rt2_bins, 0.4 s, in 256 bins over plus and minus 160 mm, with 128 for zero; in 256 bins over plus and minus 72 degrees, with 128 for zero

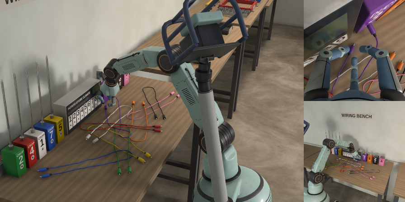R 587 -209 50, 32 -34 -88, -86 -50 -12, 29, tips 0 -23 146, 20 11 147, -20 11 146. Base. Camera -301 1491 1005, 32 -84 -45, -93 -37 3

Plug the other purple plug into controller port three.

0 128 129 111 128 128 128 202 128 128 128 128 128 128 128 128 128 128 128 128
